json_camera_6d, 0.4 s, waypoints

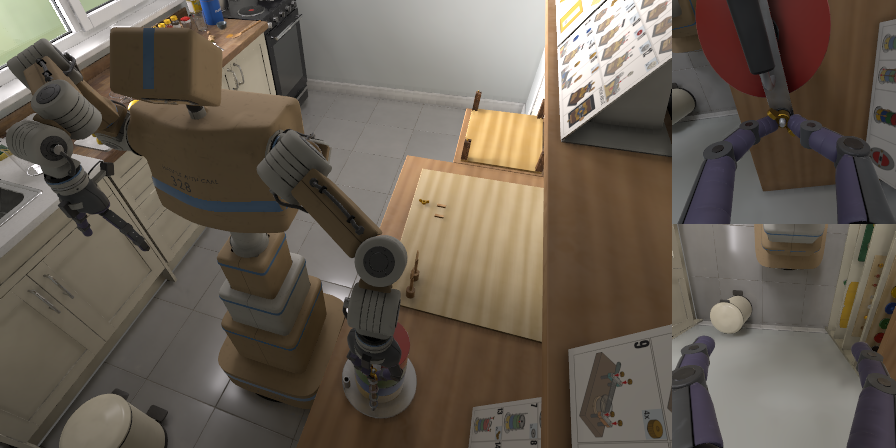R -457 29 780, 7 67 74, 95 20 -26, 126, tips 0 -74 146, 0 74 147. L 71 279 711, 7 68 73, 90 28 -34, 7, tips 0 11 145, 0 -12 146. Base. Camera 957, -7 -67 -74
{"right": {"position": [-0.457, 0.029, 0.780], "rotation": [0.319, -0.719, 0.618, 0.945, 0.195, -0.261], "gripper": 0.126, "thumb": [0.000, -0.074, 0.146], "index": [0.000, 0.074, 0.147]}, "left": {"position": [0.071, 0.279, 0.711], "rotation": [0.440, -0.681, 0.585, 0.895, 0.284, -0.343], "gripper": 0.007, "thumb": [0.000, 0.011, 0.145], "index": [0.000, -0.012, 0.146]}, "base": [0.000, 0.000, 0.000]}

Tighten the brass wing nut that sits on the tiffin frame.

{"right": {"position": [-0.458, 0.029, 0.780], "rotation": [0.319, -0.719, 0.618, 0.945, 0.195, -0.261], "gripper": 0.126, "thumb": [0.000, -0.074, 0.146], "index": [0.000, 0.074, 0.147]}, "left": {"position": [0.071, 0.278, 0.711], "rotation": [0.446, -0.680, 0.582, 0.892, 0.288, -0.348], "gripper": 0.015, "thumb": [0.000, 0.016, 0.145], "index": [0.000, -0.017, 0.147]}, "base": [0.000, 0.000, 0.000]}
